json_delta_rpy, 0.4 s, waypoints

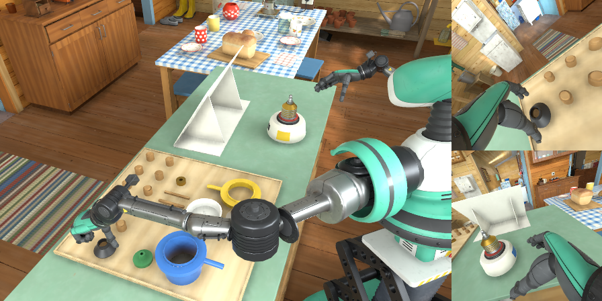R 650 -106 140, -28 71 -65, 92 39 4, 96, tips 15 -12 123, 21 106 124, 4 106 125, -13 107 122, -28 104 102. L 299 832 67, -1 0 -100, -64 -77 1, 82, tips 15 4 124, 23 -93 126, 6 -94 125, -10 -40 66, -21 -39 59. Base. Camera -385 715 858, 73 -27 -63, -35 -94 0

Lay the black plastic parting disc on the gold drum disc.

{"right": {"position": {"x": 0.0, "y": 0.1, "z": 0.0}, "thumb": {"thumb_x": -0.1, "thumb_y": 0.1, "thumb_z": 0.0}}, "left": {"position": {"x": 3.2, "y": -4.6, "z": -19.6}, "rotation": {"roll": 0.0, "pitch": -0.1, "yaw": 0.0}, "grip": 0.63, "thumb": {"thumb_x": 0.4, "thumb_y": -9.4, "thumb_z": 0.5}, "index": {"index_x": 0.1, "index_y": 13.1, "index_z": -0.7}, "middle": {"middle_x": 0.0, "middle_y": 12.3, "middle_z": 0.1}, "ring": {"ring_x": 0.0, "ring_y": 0.0, "ring_z": 0.2}, "little": {"little_x": 0.5, "little_y": -0.2, "little_z": -0.9}}, "base": {"forward": 0.0, "left": 0.1, "turn_left": 0.0}}
